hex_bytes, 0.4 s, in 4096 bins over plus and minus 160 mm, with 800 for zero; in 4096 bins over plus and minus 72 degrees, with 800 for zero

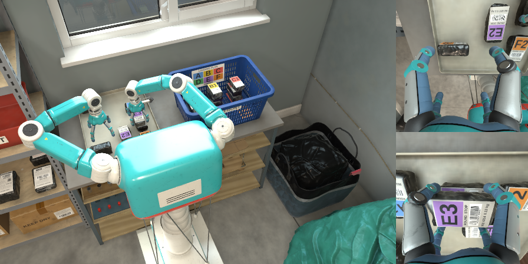R -341 1377 1342, 0 100 1, -41 1 -91, 101, tips 0 -58 123, 57 0 123, 0 56 123, -57 0 123. L -482 1246 1125, -1 100 0, 40 1 92, 122, tips 0 68 123, 68 0 123, 0 -68 123, -68 0 123. Base. Camera 1447, 0 75 67, 100 0 0

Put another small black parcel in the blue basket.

8127F176880080080056B80086A8146ED8007F98006D77F49278007F480080080080080080006D800800800800800800800800800800800800800800800
